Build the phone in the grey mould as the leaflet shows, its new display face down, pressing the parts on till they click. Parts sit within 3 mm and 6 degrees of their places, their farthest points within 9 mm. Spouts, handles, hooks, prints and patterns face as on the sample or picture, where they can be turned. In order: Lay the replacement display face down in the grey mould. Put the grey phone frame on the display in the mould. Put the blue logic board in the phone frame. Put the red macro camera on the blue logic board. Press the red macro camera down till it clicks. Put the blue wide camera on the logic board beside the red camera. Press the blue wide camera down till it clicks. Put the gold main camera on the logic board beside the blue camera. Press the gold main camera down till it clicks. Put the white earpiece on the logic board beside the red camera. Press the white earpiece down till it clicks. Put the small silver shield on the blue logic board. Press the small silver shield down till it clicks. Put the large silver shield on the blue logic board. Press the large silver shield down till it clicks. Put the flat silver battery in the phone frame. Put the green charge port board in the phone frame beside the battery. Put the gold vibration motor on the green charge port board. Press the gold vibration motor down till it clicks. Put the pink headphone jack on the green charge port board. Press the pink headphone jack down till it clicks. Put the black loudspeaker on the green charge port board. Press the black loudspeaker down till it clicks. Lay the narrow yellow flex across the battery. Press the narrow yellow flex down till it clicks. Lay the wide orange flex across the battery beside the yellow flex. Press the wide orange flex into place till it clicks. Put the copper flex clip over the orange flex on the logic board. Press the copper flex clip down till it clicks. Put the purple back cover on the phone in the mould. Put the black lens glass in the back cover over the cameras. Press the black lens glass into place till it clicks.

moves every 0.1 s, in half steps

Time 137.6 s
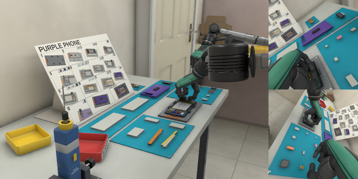C518 R583582570500600501429501430007t517531606i518563608m506543574r490540566l478539560e673545557 L556597517509599508588495452000t518465607i519445608m507455563r490457556l478458551e560535417

hold
L500498500
hold
L500500500
L500502500498498499500
L500504500
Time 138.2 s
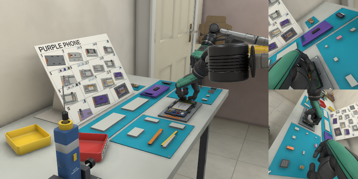C518 R583582570500600501429501430007t517531606i518563608m506543574r490540566l478539560e673545557 L556597518509599508588496452000t518465607i519445608m507455563r490457556l478458551e560535418

L499506502
L500506500
L500504500
Lt501495497i501504498
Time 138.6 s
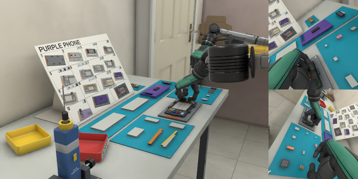C518 R583582570500600501429501430007t517531606i518563608m506543574r490540566l478539560e673545557 L556598518509599507588495453000t518465607i519446608m507455563r490457556l478458551e561535418

Lt500500499i500501500
Lt500501500i500499500
Lt500502500i500498500
Lt500503500i500497500
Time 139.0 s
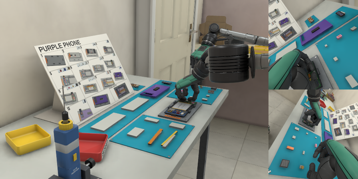C518 R583582570500600501429501430007t517531606i518563608m506543574r490540566l478539560e673545557 L556598518509599507588495453000t518466607i519445608m507455563r490457556l478458551e561535418

Li499494500m500501504r500502504l500502503
Lt500501500m500502507r500501503l500501503
Lt500499500m500501509r500502507l501502506
Ll501501503
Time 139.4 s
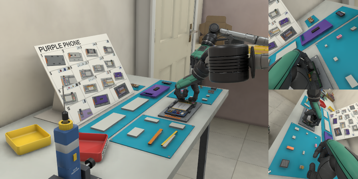C518 R583582570500600501429501430007t517531606i518563608m506543574r490540566l478539560e673545557 L556598518509599507588495453005t518468607i518439608m507457569r490459560l478460554e561535418

Lm500500502r500500504l500500503
L500496500m500500502r500500502l500500502
L500494500r500500502
L500486500
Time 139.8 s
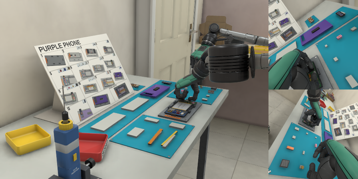C518 R583582570500600501429501430007t517531606i518563608m506543574r490540566l478539560e673545557 L556598518509599507588495453004t518467607i518439608m507457572r490459564l478460558e561535418

L501478498m500499501r500500502l501500501
L501474498e497484501
L502480501e497484501
L502490501l500501501
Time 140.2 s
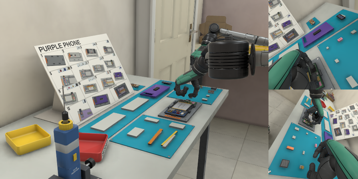C518 R583582570500600501429501430007t517531606i518563608m506543574r490540566l478539560e673545557 L556594518509599507588495453004t518467607i518439608m507456574r490459566l479460559e560532418

Lr500501500
hold
hold
L495490490t500501500i500499500
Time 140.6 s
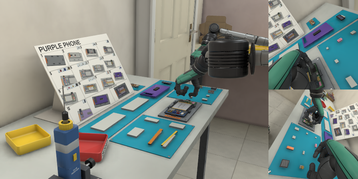C518 R583582570500600501429501430007t517531606i518563608m506543574r490540566l478539560e673545557 L556593518509599507588495453005t518467607i518439608m507456574r490460566l479461560e560532418

L489480476
L475472452499498502500
L467474431
L458476414497498501500e479482418
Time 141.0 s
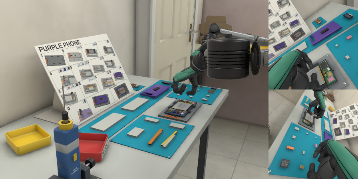C518 R583582570500600501429501430007t517531606i518563608m506543574r490540566l478539560e673545557 L551588507508599507589496454006t518468606i518438608m507456574r490460566l479461560e557530410

L454478406497498501500e482480409
L452480404497496501500e489482409
L455486402497496501500e495488408
L454484404497496503500e501488410
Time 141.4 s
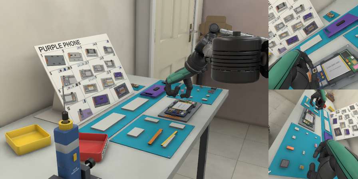C518 R583582570500600501429501430007t517531606i518563608m506543574r490540566l478539560e673545557 L541584488507600506590497456006t518468606i518438608m507456574r490460566l479461560e555527391

L454488404495496503500e506490412
L452488404495494503500e512492416
R500500500 L452488404494494505500e517492417
R501516503 L452490404496494505500e522494417
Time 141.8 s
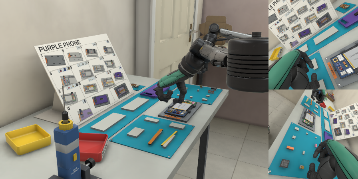C518 R583583570500600501429501430007t517531606i518563608m506543574r490540566l478539560e673545557 L532582468504600503592498460006t518468606i518438608m507456574r490460566l479461560e557525373

R502532507 L452492404496494505500e527494420
R504552508 L452494404497494503500e531496422
R503558509499502502500 L452492404497496503500e536496425
R503554505 L456496407497496501500
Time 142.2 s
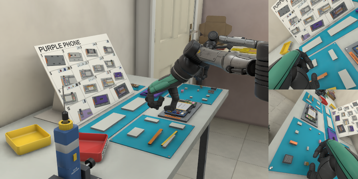C518 R583593572500600500428500430007t517531606i518563608m506543574r490540566l478539560e673548557 L522581449501600502593500463006t518468606i518438608m507456574r490460566l479461560e563524357

R501534503 L458496412497496501500
R500518500 L465502424497498501500
L469504438
L477506459499498502500
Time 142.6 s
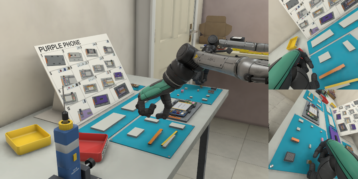C518 R583596572500600500428500430007t517531606i518563608m506543574r490540566l478539560e673549556 L515581434500600500593500464006t518468606i518438608m507456574r490460566l479461560e570525346

L487506473
L495504488
hold
hold
hold
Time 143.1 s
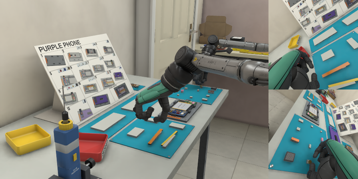C518 R583596572500600500428500430007t517531606i518563608m506543574r490540566l478539560e673549556 L514582432500600500594500465006t518468606i518438608m507456574r490460566l479461560e571525344

R501506498
R501512498
R501514498500498500500
R500512500
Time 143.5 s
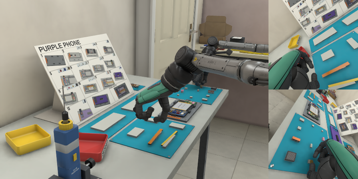C518 R583598572500600500429500430007t517531606i518563608m506543574r490540566l478539560e673550556 L514582432500600500594500465006t518468606i518438608m507456574r490460566l479461560e571525344

R500508500
R500506500
hold
R500502500
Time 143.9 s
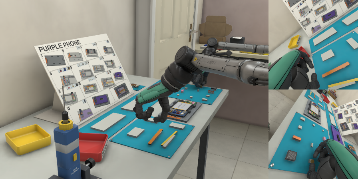C518 R583600572500600500429500430007t517531606i518563608m506543574r490540566l478539560e673550555 L514582432500600500594500465006t518468606i518438608m507456574r490460566l479461560e571525344

Rt500503500i500497500
Rt500505500i500495500
Ri501495500
Ri501495500
Ri501495500
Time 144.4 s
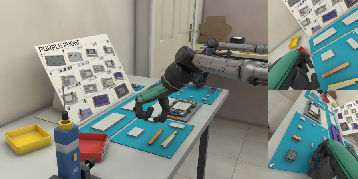C518 R583600572500600500429500430000t517536606i518558608m506543574r490540566l478539560e673550555 L514582432500600500594500465006t518468606i518438608m507456574r490460566l479461560e571525344

Rt500497499i500499499
Rt500499499i500499499m500500498r500500499l501500498
Rm500500497r500500497
Rt500502499i500498499m500500497l501500497
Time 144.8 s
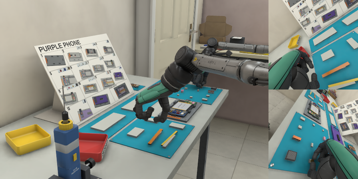C518 R583600572500600500429500430001t517534606i519556607m506544572r490540565l479539558e673550555 L514582432500600500594500465006t518468606i518438608m507456574r490460566l479461560e571525344

Rm500500497r500500497
Rm500500497l500501498
Rr499501498
R499494496l500501499
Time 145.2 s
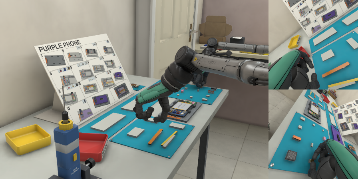C518 R583600572500600500429500430000t517535606i519556607m507544569r490540562l479540556e673550555 L514582432500600500594500465006t518468606i518438608m507456574r490460566l479461560e571525344

R496482486
R486474464
R473470437e501494504
R464476413
